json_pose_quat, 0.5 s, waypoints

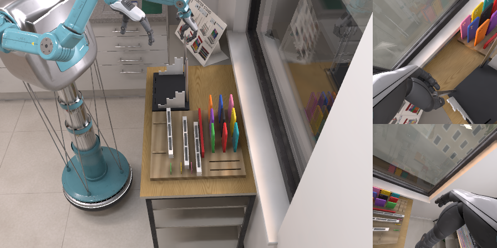R 538 -73 751, 0 0 -100, 100 0 0, 96, tips 15 -12 123, 21 106 124, 4 106 125. L 399 559 305, -36 -19 -92, -81 -43 40, 21, tips 16 -29 124, 22 -64 125, 4 -65 125. Base. Camera 1171 -928 1466, -31 59 -75, 89 46 0
{"right": {"position": [0.538, -0.073, 0.751], "rotation": [0.001, -0.707, -0.707, -0.001], "gripper": 0.096, "thumb": [0.015, -0.012, 0.123], "index": [0.021, 0.106, 0.124], "middle": [0.004, 0.106, 0.125]}, "left": {"position": [0.399, 0.559, 0.305], "rotation": [0.176, 0.839, -0.504, -0.106], "gripper": 0.021, "thumb": [0.016, -0.029, 0.124], "index": [0.022, -0.064, 0.125], "middle": [0.004, -0.065, 0.125]}, "base": [0.000, 0.000, 0.000]}

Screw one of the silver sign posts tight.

{"right": {"position": [0.539, -0.073, 0.751]}, "left": {"position": [0.398, 0.560, 0.305], "rotation": [0.199, 0.952, -0.230, -0.046], "thumb": [0.016, -0.028, 0.124], "index": [0.022, -0.064, 0.126]}}
